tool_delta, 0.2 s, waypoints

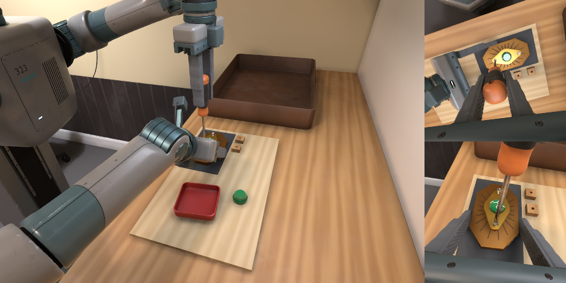R -28 427 561, 24 63 74, 95 0 -31, 88. L -27 267 554, 0 100 0, 46 0 89, 33. Base. Camera 1256, -1 58 81, 100 2 0

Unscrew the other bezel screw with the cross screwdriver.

R501500500500502500490 L501502504500500423467 B499499500
